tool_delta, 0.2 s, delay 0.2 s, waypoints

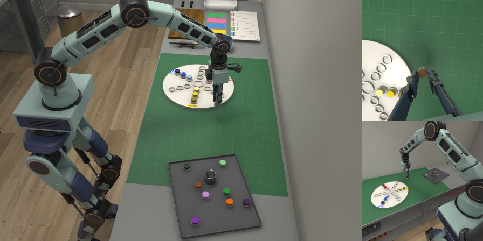R 162 952 1123, 5 100 1, 22 0 -98, 24. Base. Camera 1867, 0 69 72, 100 0 0

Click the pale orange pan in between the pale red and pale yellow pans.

R503448500501500491490 B500501500
